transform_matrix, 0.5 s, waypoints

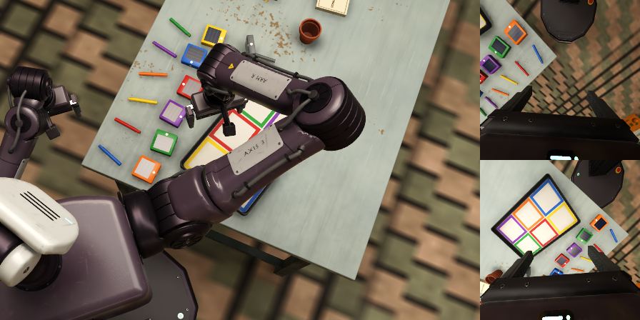R 323 -401 256, 0 0 -100, 0 100 0, 110. L 442 -40 220, 0 0 -100, 0 100 0, 110. Camera -97 -175 1561, 22 -18 -96, -34 -94 10
right matrix: -1.000 0.000 -0.002 0.323 0.000 1.000 0.002 -0.401 0.002 0.002 -1.000 0.256; gripper: 0.110
left matrix: -1.000 0.001 -0.002 0.442 0.001 1.000 0.001 -0.040 0.002 0.001 -1.000 0.220; gripper: 0.110

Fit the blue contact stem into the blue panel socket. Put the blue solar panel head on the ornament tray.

right matrix: -1.000 0.000 -0.002 0.323 0.000 1.000 0.002 -0.402 0.002 0.002 -1.000 0.146
left matrix: -1.000 0.000 -0.001 0.442 0.000 1.000 0.001 -0.039 0.001 0.001 -1.000 0.109
